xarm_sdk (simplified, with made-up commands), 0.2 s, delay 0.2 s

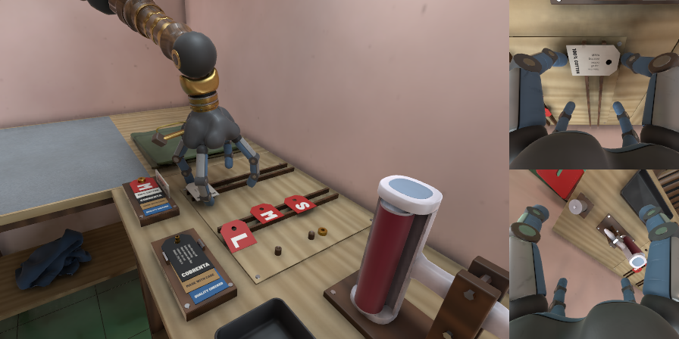R 645 -424 317, 0 0 -100, 0 100 0, 195, tips 0 -110 179, 109 0 179, 0 109 179, -109 0 179. L 534 169 28, 16 1 -99, -75 65 -11, 133, tips 0 76 179, 76 0 179, 0 -76 179, -76 0 179. Camera 304 -397 365, 44 77 -45, 87 -48 3
right.set_servo_cartesian([645.2, -424.0, 316.8, -180.0, -0.2, -180.0])
right.set_gripper_position(850)
right.move_thumb(0.0, -109.6, 178.9)
right.move_index(109.4, 0.0, 179.0)
right.move_middle(0.0, 109.4, 179.0)
right.move_ring(-109.4, 0.0, 179.0)
left.set_servo_cartesian([533.8, 169.1, 28.0, -173.5, 6.3, -130.4])
left.set_gripper_position(578)
left.move_thumb(0.0, 76.4, 179.1)
left.move_index(75.8, -0.1, 178.8)
left.move_middle(0.1, -76.1, 178.9)
left.move_ring(-76.3, -0.2, 179.2)

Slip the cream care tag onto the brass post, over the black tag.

right.set_servo_cartesian([645.1, -423.8, 316.8, -179.9, -0.1, -180.0])
left.set_servo_cartesian([532.3, 169.3, 27.8, -173.5, 6.3, -130.4])
left.set_gripper_position(448)
left.move_thumb(0.0, 59.7, 179.2)
left.move_index(60.3, -0.1, 178.8)
left.move_middle(0.1, -59.5, 178.9)
left.move_ring(-60.3, -0.2, 179.2)
